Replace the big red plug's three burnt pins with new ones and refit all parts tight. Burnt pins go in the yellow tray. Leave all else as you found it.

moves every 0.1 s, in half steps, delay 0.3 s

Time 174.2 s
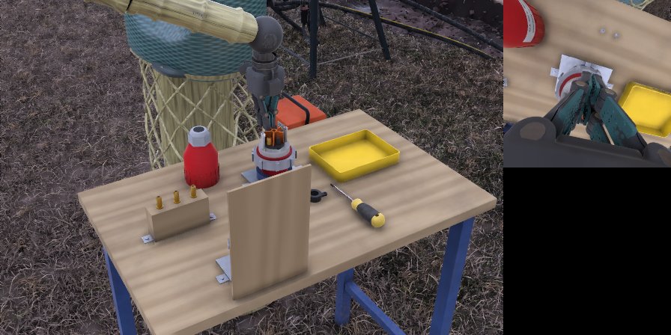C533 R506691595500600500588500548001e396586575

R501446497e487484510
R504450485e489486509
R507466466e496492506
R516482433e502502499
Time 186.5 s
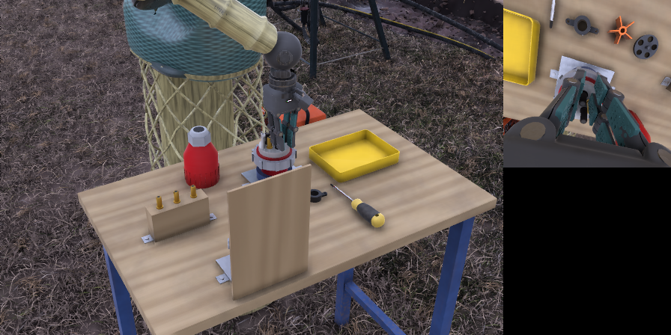C533 R515694577500600500412500452017e416567581

R501500502500500500490
hold
hold
hold
hold
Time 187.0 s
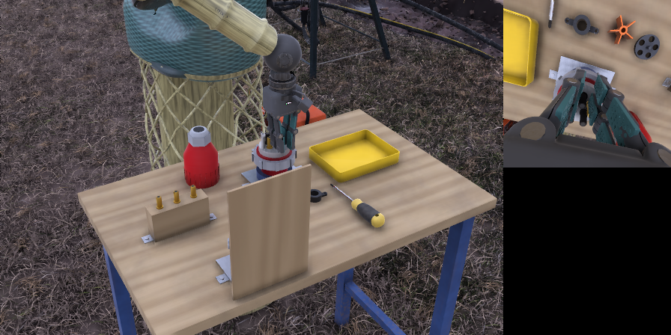C533 R515695577500600500412500452016e417567580

hold
R500488500
R500474500
R501450502e479484512
R501426502e471476518
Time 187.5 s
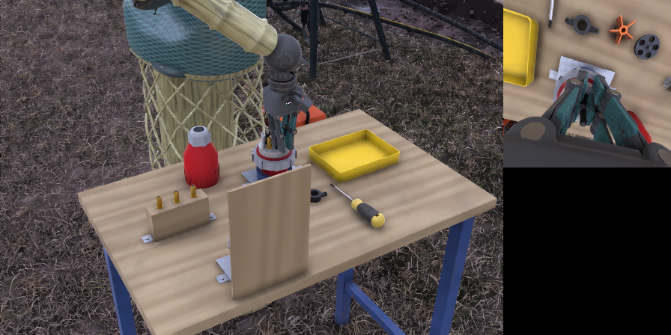C533 R515695577500600500412500452011e417567580

R500410500e467468524
R503404501500498500500e470466525
R508410507500488500500e477472521
R517422514500472500500e490480516
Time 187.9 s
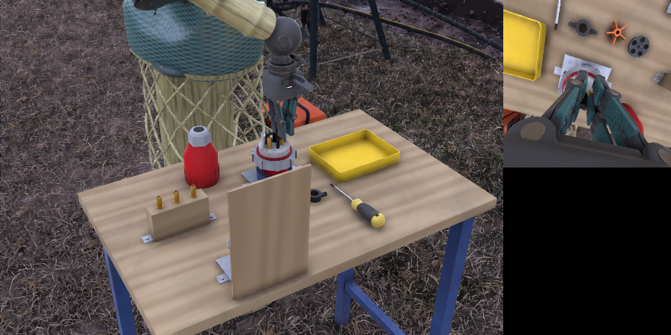C533 R515682577500600500412500452011e412564583

R530450524497450499500e506494504
R542476534497432497500e518508492
R547494540496420495500e523520483
R546500543498414495500e524526480
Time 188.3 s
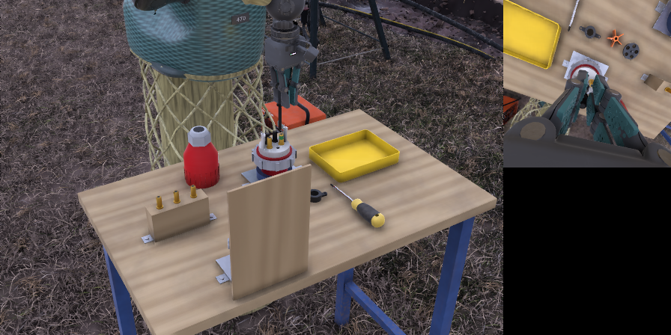C533 R519663580501600499425500434011e408557588

R542502545499412494500e521528479
R540504545499410494500e519532478
R540508544500410491500e515540476
R540514539501412488500e512548473
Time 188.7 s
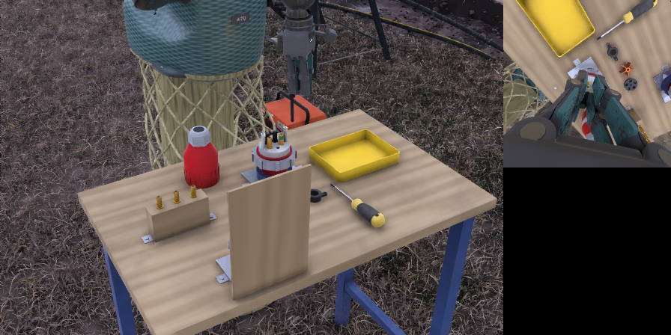C533 R527663588504600499470500405011e412560585

R540526535506412484500e511562466
R542536529511414480500e509578461
R547546522515414480500e519592459
R551552516518414481500e532600459
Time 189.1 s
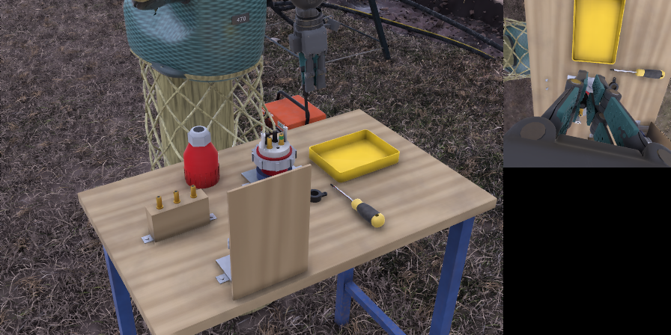C533 R537666598511599506544501410011e417572578

R558554511521416484500e553604463
R564554510523418487500e576602470
R571556512525418491500e603600480
R579558510524418496500e628596492
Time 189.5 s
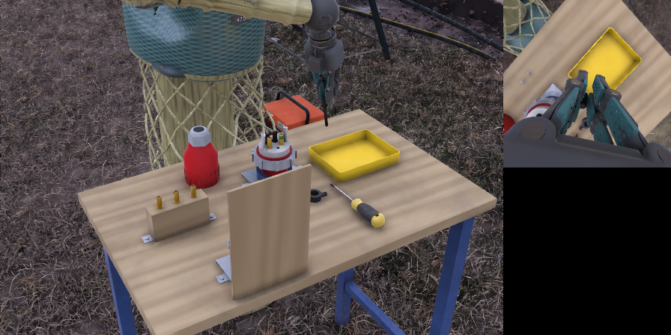C533 R546675602514596525586501449011e421587571

R584558515524420500500e651588508
R582558520521424503500e656578524
R561556527515442504500
R536552530510462502500
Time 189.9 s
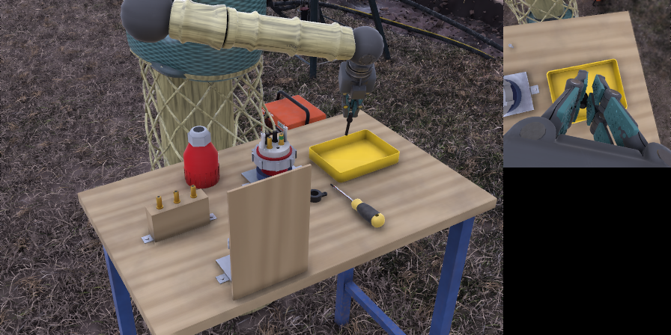C533 R565689604491587549599501516011e452614568

R507542525504480500500
R495534518
R499528503
R507526486
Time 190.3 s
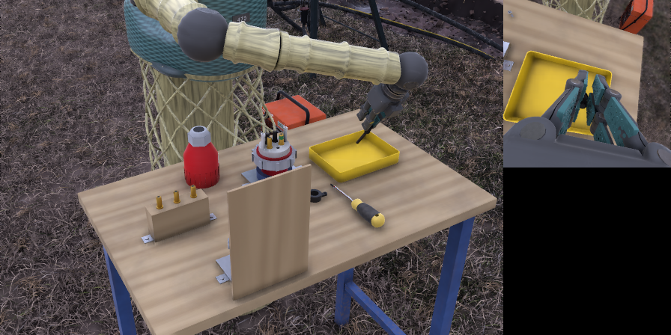C533 R574700610473582551589500546011e471623572

R513530475
R514540474e515528504
R513546476
R511548482
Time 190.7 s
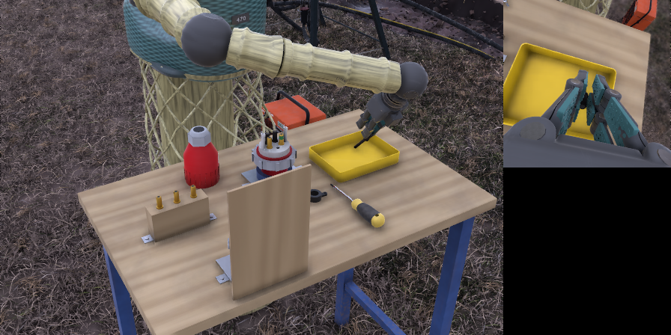C533 R574706609473582551588500547011e473627573

R508544488497500499500
R504538494e503524503
R501522497
hold
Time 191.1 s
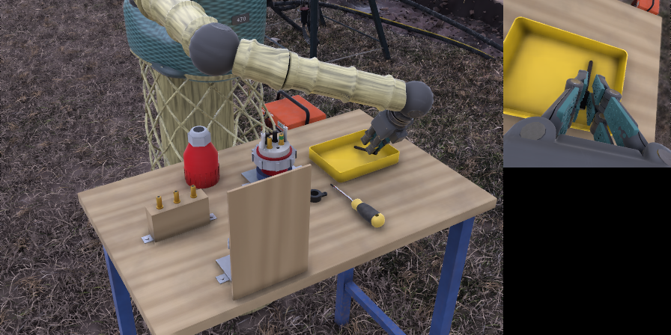C533 R577716604473581551588500547011e477633574

hold
hold
R500500500500500500510
R500500500500500500509
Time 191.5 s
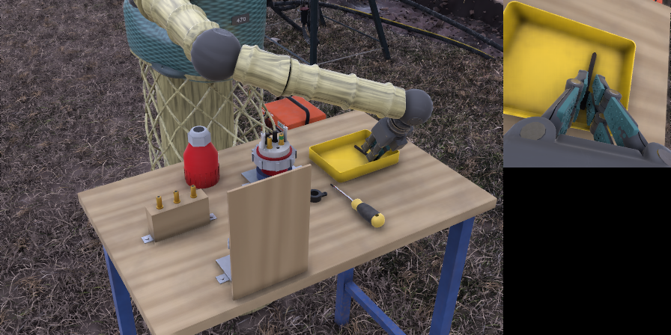C533 R577720603473582550588500547011e478636575

hold
hold
R502492499
R506476493
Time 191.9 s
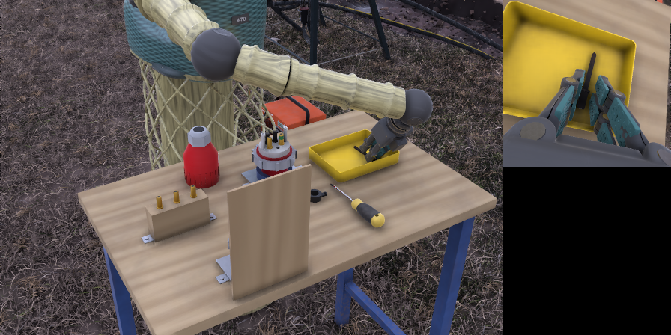C533 R577720603473582550588500547020e477636575

R509452485491500495500
R512428477475500487500
R508412474462500480500e466408489
R496412476456504476500e446400487
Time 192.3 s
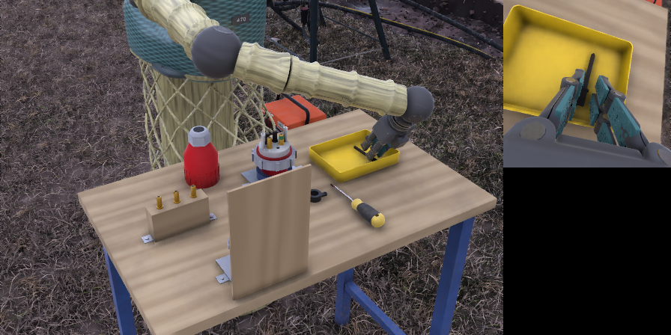C533 R578715601474584548588500547020e477632574

R470428483454508477496e431398488
R436448494456514480500e408406487
R408468506462520484500e398418489
R391482512466524487500e396430492
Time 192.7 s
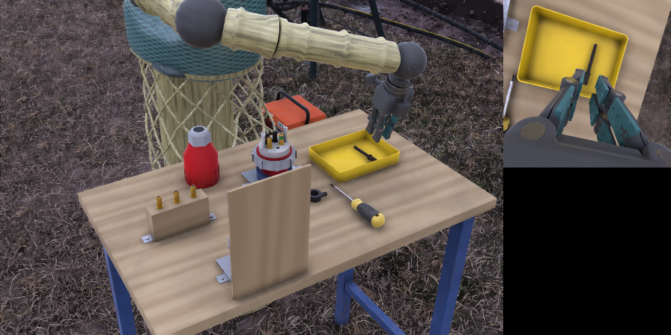C533 R577697596490598520590500544020e466610572

R381488514466524489500e401436499
R379492515465524492500e409442504
R378492516466524493500e421446510
R378492516465526496500e435452512
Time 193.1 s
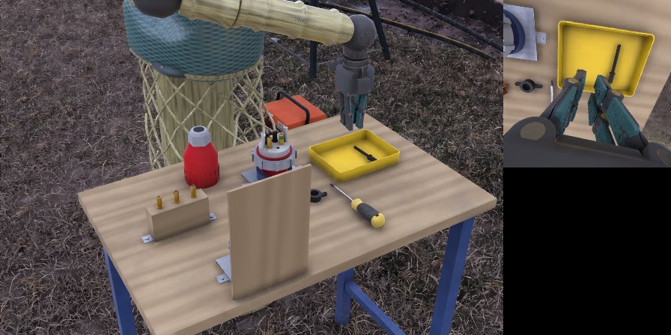C533 R557692598502600495595500531016e449597570

R379492515466526498500e449460512
R385492513467524500500e459468512
R404494511470520502500e475476509
R433496506479514503500
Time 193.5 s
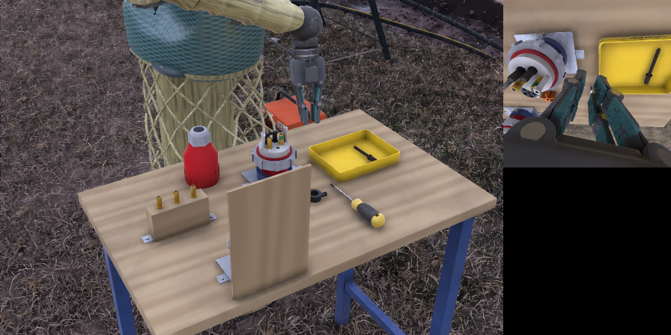C533 R531690601505595468599499513016e431586572

R464498503488510503500
R487500499
hold
R500500500499500503500
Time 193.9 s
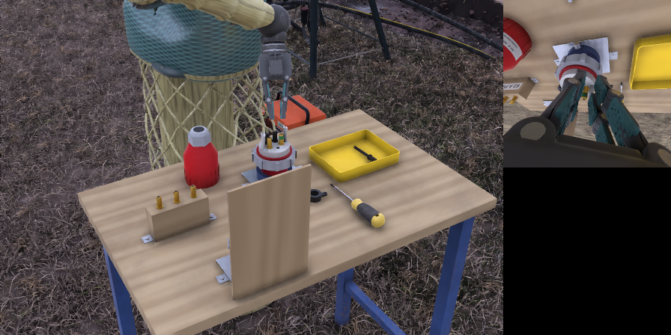C533 R512689603501587451600499499016e423580574

hold
R501506497
R501518488
R501530482
